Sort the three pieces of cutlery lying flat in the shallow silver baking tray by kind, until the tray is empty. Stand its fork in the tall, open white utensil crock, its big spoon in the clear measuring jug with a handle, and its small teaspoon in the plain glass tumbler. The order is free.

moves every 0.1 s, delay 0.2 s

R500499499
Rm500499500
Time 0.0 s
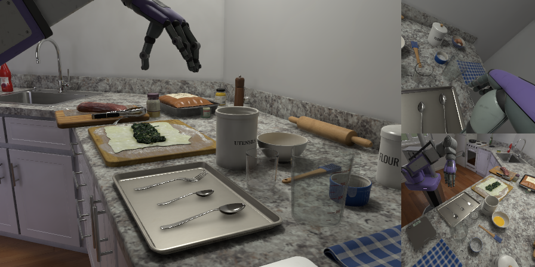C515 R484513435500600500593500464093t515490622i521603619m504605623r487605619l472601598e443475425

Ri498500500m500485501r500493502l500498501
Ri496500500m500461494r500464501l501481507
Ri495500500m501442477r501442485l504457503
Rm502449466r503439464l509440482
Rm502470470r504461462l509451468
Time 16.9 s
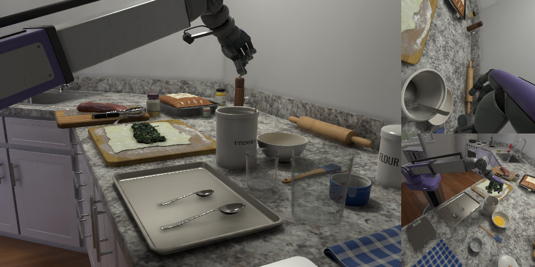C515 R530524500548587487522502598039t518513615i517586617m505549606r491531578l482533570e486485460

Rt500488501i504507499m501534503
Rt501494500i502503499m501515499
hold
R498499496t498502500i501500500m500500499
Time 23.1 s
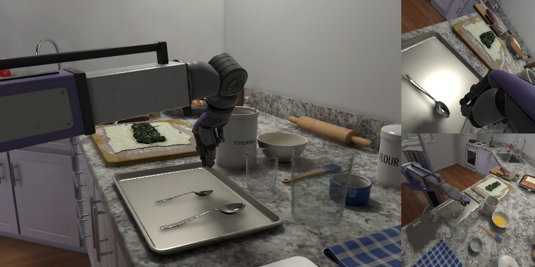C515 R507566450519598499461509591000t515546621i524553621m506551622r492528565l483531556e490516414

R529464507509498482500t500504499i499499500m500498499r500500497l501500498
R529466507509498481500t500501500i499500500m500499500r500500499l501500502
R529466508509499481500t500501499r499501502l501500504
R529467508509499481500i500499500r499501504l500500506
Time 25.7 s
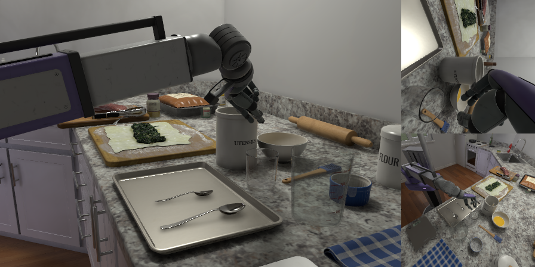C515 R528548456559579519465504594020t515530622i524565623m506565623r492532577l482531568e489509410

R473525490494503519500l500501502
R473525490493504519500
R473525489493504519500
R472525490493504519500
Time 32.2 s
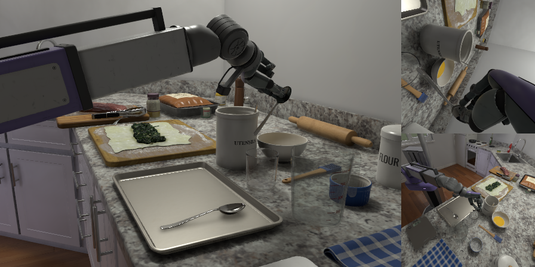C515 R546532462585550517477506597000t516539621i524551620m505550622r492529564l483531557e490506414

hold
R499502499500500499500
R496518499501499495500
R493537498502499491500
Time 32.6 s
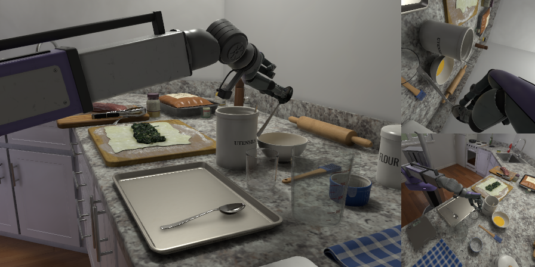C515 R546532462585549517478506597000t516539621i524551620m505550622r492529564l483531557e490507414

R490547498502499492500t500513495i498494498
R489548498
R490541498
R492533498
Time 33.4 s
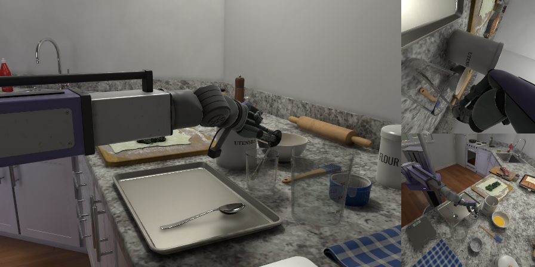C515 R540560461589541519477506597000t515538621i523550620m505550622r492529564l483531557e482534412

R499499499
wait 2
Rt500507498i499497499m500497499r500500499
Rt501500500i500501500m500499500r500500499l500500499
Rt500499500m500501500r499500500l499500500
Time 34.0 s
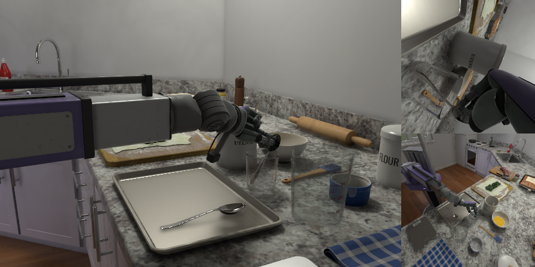C515 R540561461589541519477506597000t515538621i523550620m505550622r492529564l483531557e482534412

Rr499500500l500500501
Rt500500499i500501500m500502499r500500501l501500501
Rt500499499l501500500
Rt500495499i500505501m500505500l501500501
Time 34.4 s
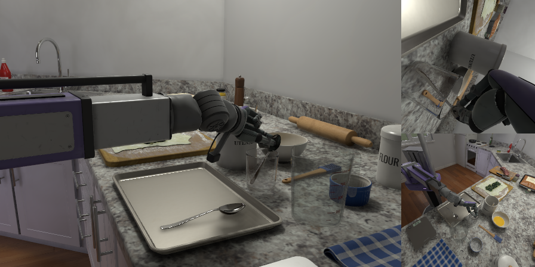C515 R540561461589541519477506597000t515536622i523552620m505551622r491529564l482530557e482534412

Rt500491501i500511503m500511501r500500503l500501504
Rt500489501i500514502m500514501r500499506l500500505
Ri500511502m501512501r500502509l500501509
Rt500497500i500506500l500501505
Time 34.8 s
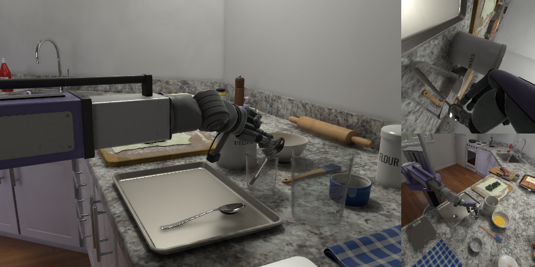C515 R540561461589541519477506597010t515532621i523557622m505557622r492529566l482531558e482534412

Ri500503500r499503506l500502507
Rt500502500r499501504l500501505
Rt500501500l500501505
R496493497r500500501l500500502
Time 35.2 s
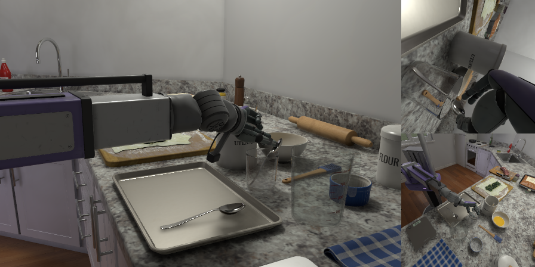C515 R540561461589541519477506597028t515525622i523568623m506568623r491531576l482532567e482534412

R488484494l500500501
R480472490
R473463486500500501500
R469464482499500505500
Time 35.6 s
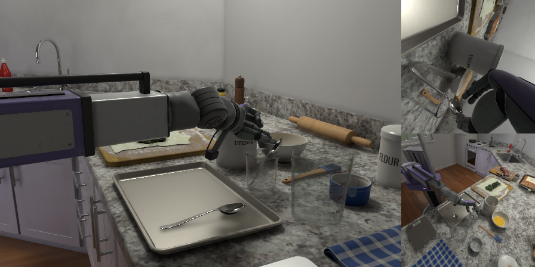C515 R537557460589541519477506597027t515526622i523569623m506568623r491531578l482532570e478530410

R468472477497499511500
R474486475496498516500
R482499476495498518500
R490511479495498519500
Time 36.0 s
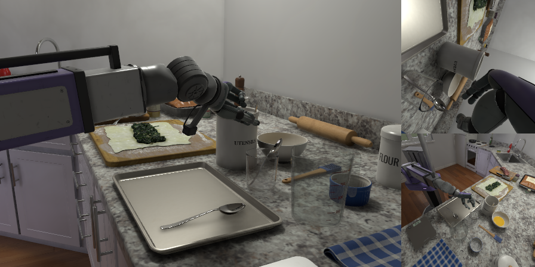C515 R525545452584550519475506597027t515526622i523569623m506568623r491531578l482532570e470516402

R493517480494498520500
R495519482494498520500
R496520482494499520500
R497521482494499520500
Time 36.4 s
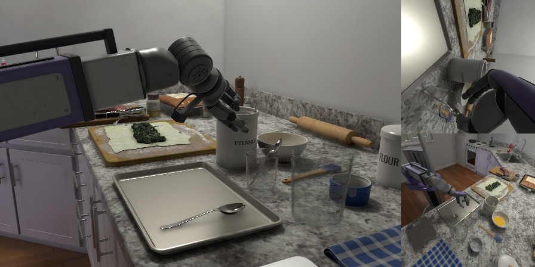C515 R520550444568571516471506595027t515526622i523569623m506568623r491531578l482532570e475514398

R497522481494499519500
R497521482494498519500
R497521482494498519500
R497522483493499519500
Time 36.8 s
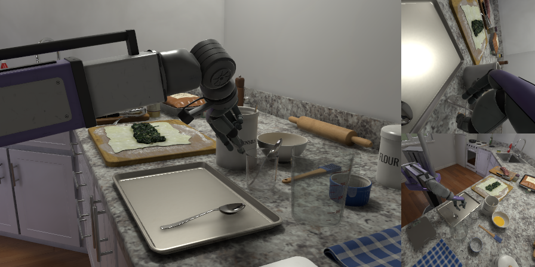C515 R518560437547588511468506594027t515526622i523569623m506568623r491531578l482532570e485516395

R497523482493499520500
R497522483494499519500
R497521485495499516500
R498516489496499511500
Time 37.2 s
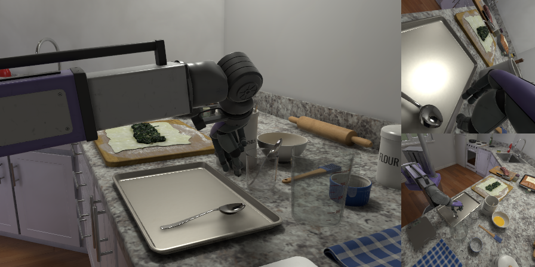C515 R516569429521598503464505593027t515526622i523569623m506568623r491531578l482532570e496521393

R499508494498499506500
hold
hold
R499498500
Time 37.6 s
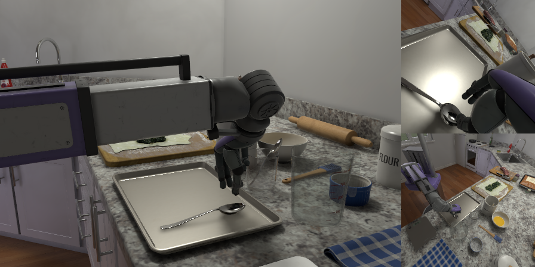C515 R515575426508600499462504593027t515526622i523569623m506568623r491531578l482532570e501525393

hold
hold
R499509500501499502500
R498518501501498504500
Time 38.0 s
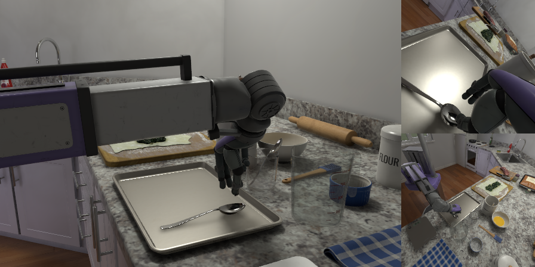C515 R515575426508600499462504593027t515526622i523569623m506568623r491531578l482532570e501525393

R498520502501498504500
R498516502501498503500
R499511500
R499509499
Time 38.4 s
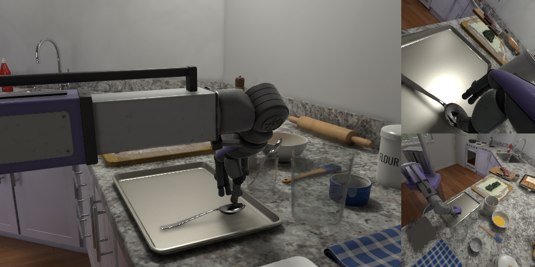C515 R514581427503600500460501592027t515526622i523569623m506568623r491531578l482532570e504532394

R499506499
R499504500
R500502499
hold
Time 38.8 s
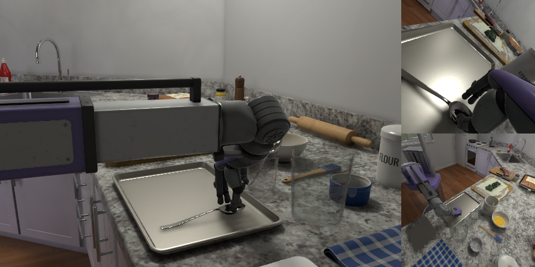C515 R514585427502600501459500591027t515526622i523569623m506568623r491531578l482532570e504534394

hold
R499499500
hold
hold
R500499498499500499500t500501501i500496500m500498500
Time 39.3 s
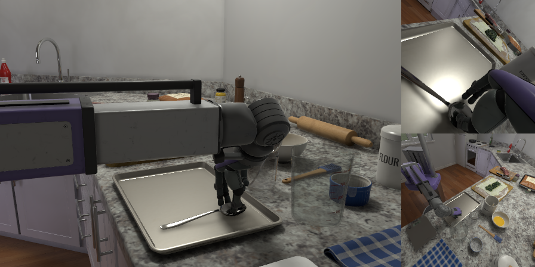C515 R514586427502600501459500591027t515526622i523569623m506568623r491531578l482532570e504535394

R500500497498500499500t500504500i500493499m500494499
R500500497497500499500t500505500i500492499m500494500
R500500497497500499500t499500500i500494499m500495500
R501500496497500498500t500499500m500496500
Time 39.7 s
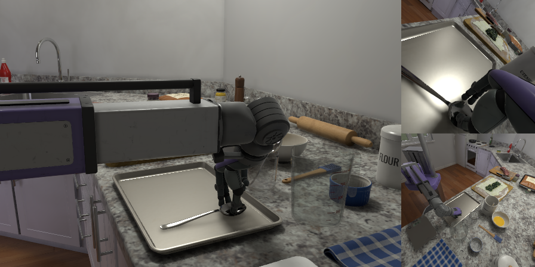C515 R515586426503600499459502591023t515528622i523565623m506566623r491531578l482532570e504534394

R501500496497500498500i500498500m500495500
Rm500495500
R500499498498501499500m500495500
R500499498i500496499m500495500
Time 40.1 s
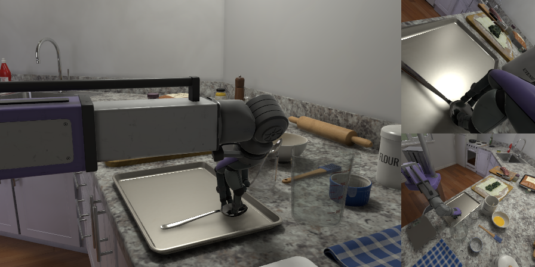C515 R515586425506600495459507591015t515529622i523559622m506559623r491531578l482532570e503533395

R500499498499500500500m500495500
Ri500496499m500496500
Ri500497499
hold
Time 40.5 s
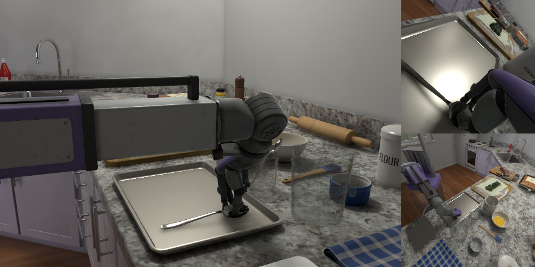C515 R515586425506600493460509591012t515528622i523556622m506554623r491531578l482532570e503533395

Ri500498499
hold
Ri500506502
hold
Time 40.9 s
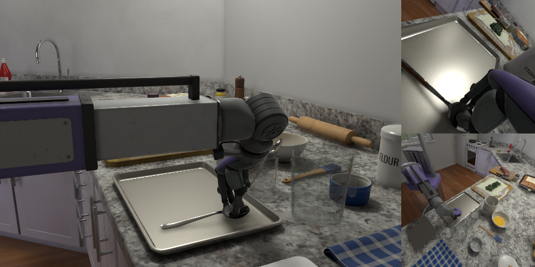C515 R515586425506600493460509591010t515528622i523553620m506552623r491531578l482532570e503533395

hold
R499498499i500499500
R499497499i500496499
hold
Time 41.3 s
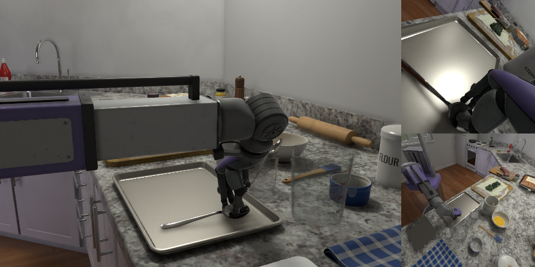C515 R515586425506600493460509591013t515528622i523559622m506552623r491531578l482532570e503533395

R499498499i500496499
R499498499
Ri500497499
R499498500t501508499i500499500m500497499r500500499l501500500
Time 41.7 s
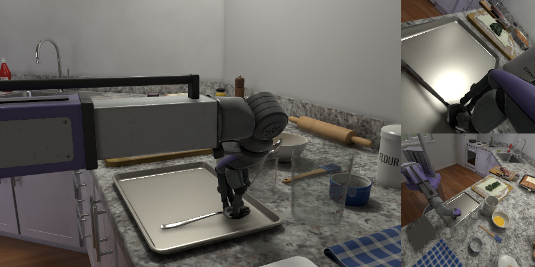C515 R515586424506600493460509591010t515528622i524555621m506552623r491531578l482532570e503533395

R499498500t500504500m500499500r500500499l501500501
Rt500506500i500499500r500500499
Rt500506500m500501500r500501500
R500499499t500506500r500500499
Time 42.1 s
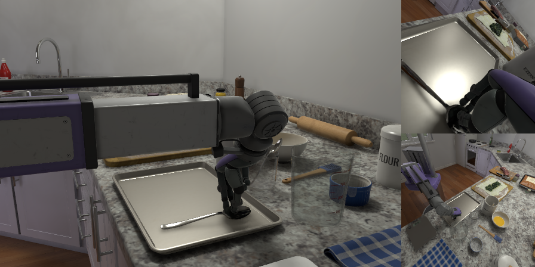C515 R515585425506600493460509591004t515533622i524553621m506550623r491531578l482532570e503532395

Rt500506500r500500499
Rt500504499i500498500m500497499
Rt501509496i499495498m499493497r500499496l501500498
R499498499t501514493i498492497m499490495l502499496
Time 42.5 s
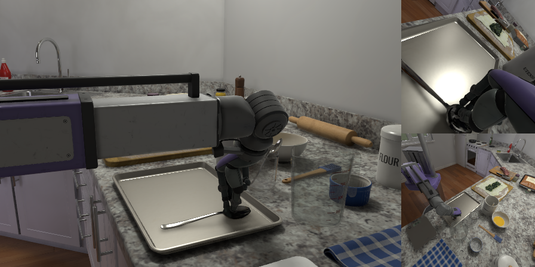C515 R515585424506600493460509591000t515537622i524552620m506552623r491532578l482532570e503532395

R499494499m499492496r500499496
R499491499t502514494m499492496r500499496l502499496
R499489500500500499500m499493497r500499496l501499496
R499486499501500498500r500499496l501499496
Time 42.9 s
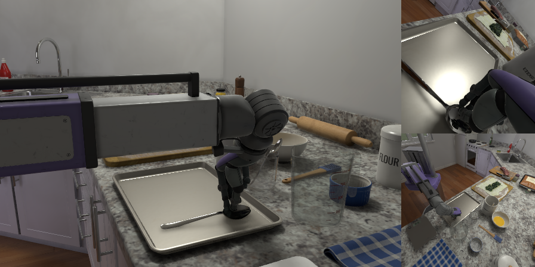C515 R515584424506600493460509591000t515538621i524550620m506549622r492531575l483531566e503531395

R500481499502500496500r500499496l501499496
R504473498503500494500r500499496l501500497
R509465499504500490500r500499496
R514456498506500486500r500499496l500501499
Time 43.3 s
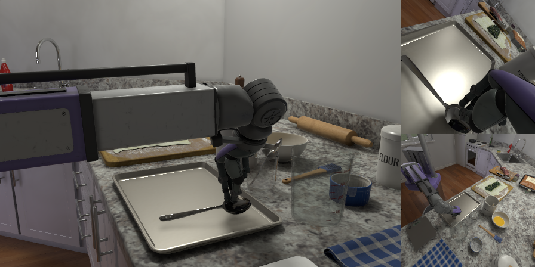C515 R516578424510599494460509591000t515538621i524550620m506548622r492529571l484529561e501525394

R518451498507499484500
R522448497507499482500r500500496l500501499
R524448497507499481500
R525448497508499480500t501514494r500500496l500501498
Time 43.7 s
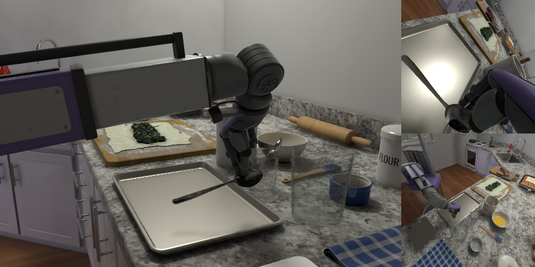C515 R522562424526597501461509592000t515538621i524550620m506548622r492528568l483530559e499514391

R525447497508498480500
R525448498508498480500
R525449498507499480500
R526450497508499480500
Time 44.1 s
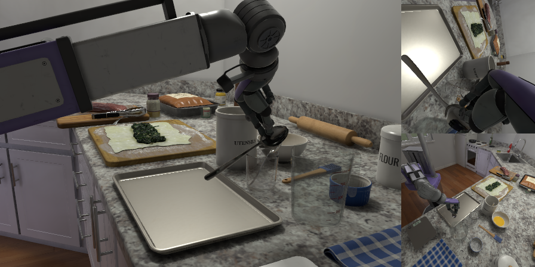C515 R533541424550586512462509592000t515538621i524550620m506548622r492529565l483531556e498499386

R526453497508499480500
R526455498508499479500
R526460498507499479500
R526468498507499480500
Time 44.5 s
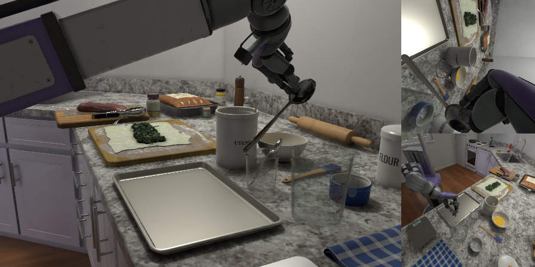C515 R546518424573565522463510592000t515538621i524550620m506548622r492529564l483531556e499487381

R526479498507499480500
R524491499506500481500
R521499499506500482500
R515502499504500487500
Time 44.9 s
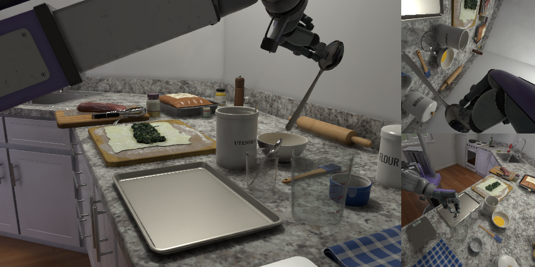C515 R557506424587540528465511593000t515538621i524550620m506548622r492528564l483531556e502488378

R507502498502500493500
hold
hold
hold
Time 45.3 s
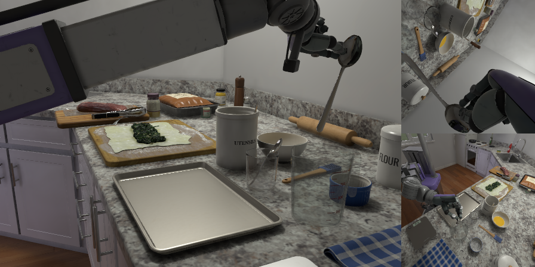C515 R563506424592526530466512593000t515538621i524550620m506548622r492528564l483531556e503493377

R501510500502505499500
R504521500503508498500
R504535500503507498500
R502543499
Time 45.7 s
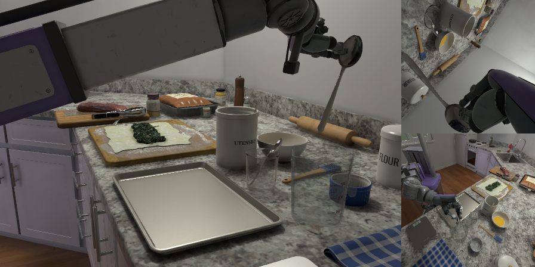C515 R563507423593525528469511594000t515538621i524550620m506548622r492528564l483531556e503495378

R501549499500501500500
R501549499
R501547499
R501544499
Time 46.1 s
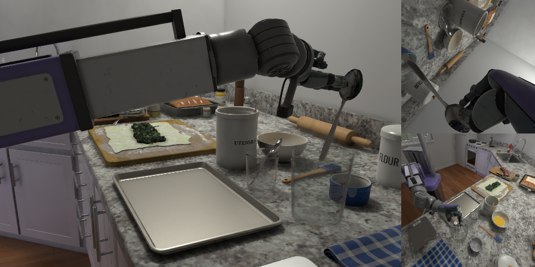C515 R565524423595523523475509596000t515538621i524550620m506548622r492528564l483531556e501510379

R501538499
R500529499
R500521499
R499515499
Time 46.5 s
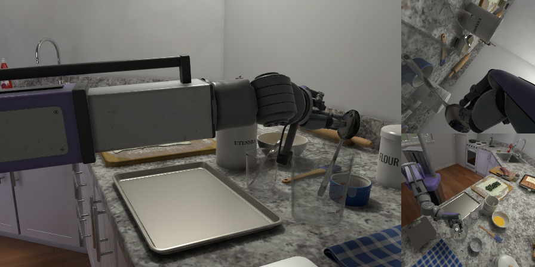C515 R566542423595523523475509596000t515538621i524550620m506548622r492528564l483531556e502526379

R499507500
hold
R499499499
hold
